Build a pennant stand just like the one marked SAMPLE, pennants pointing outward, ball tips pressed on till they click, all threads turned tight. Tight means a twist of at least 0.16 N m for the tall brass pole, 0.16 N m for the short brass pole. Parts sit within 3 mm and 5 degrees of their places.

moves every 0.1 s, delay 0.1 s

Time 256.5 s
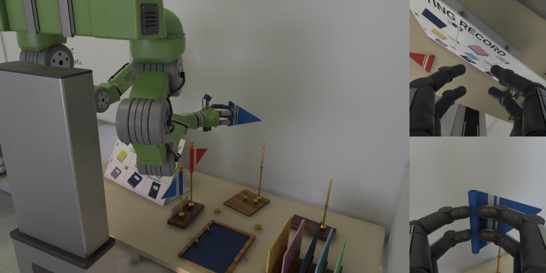C521 R533595563581500559559500419007t518485631i518507630m482507630r482484630e470592450 L440619608500600500599500489034t518525647i518475646m482475646r482525646e400577541

L499498497 B526450421
B525452424
B523456430
B521461438
B518467448
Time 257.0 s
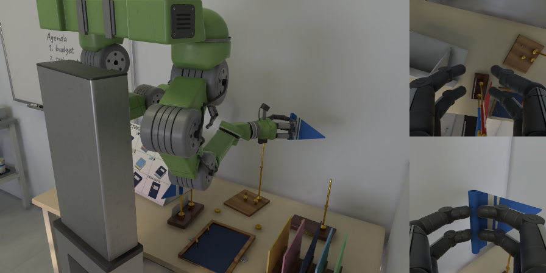C521 R584595527593501536536500407007t518485631i518507630m482507630r482484630e492592435 L506619596499600500593500463034t518525647i518475646m482475646r482525646e450577542

B515474459
B510482472
B505491485
hold
Rt500506495i500493496m500491494r500506498
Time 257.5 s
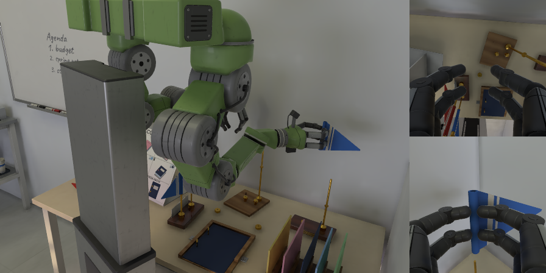C521 R601595508597501525525500403007t518485631i518507630m482507630r482484630e502592426 L532619585499600500588501453034t518525647i518475646m482475646r482525646e474577537

hold
hold
hold
hold
hold
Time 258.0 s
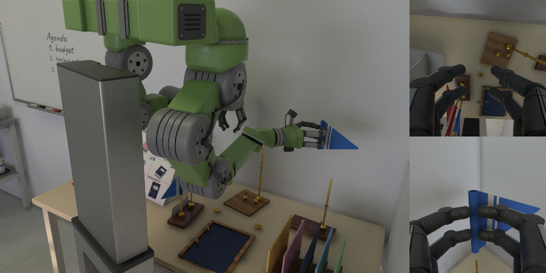C521 R600595509597500525525500403007t518484630i518507630m482507630r482484631e502592426 L530619586500600500588500453034t518525647i518475646m482475646r482525646e474577538

hold
hold
hold
R498503498501500499500
R499509495503501499500
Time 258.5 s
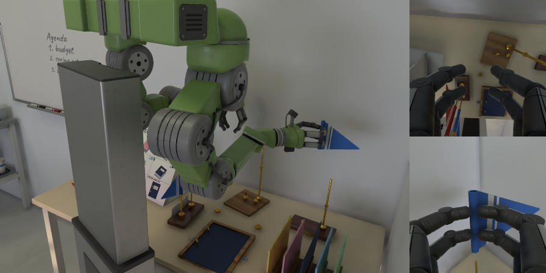C521 R600595509597500525525500403007t518485630i518507630m482506630r482484631e502592426 L530618586500600500588500453034t518525647i518475646m482475646r482525646e474577538

R500522493505501499500
R500535494504501499500
R499545495
R498545497499500500500
R498535498496500501500
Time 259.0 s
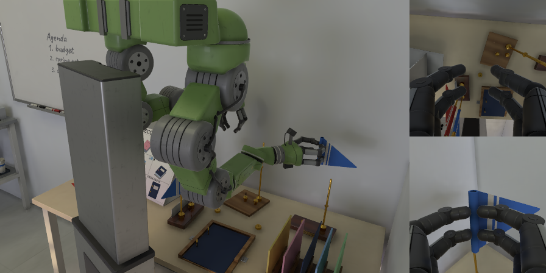C521 R600611507597498524524505403007t518484630i518507630m482507630r482484631e501598426 L531619586500600500588500453034t518525647i518475646m482475646r482525646e474577538

R498523498495500501500
R498511498497500501500
hold
hold
hold
hold
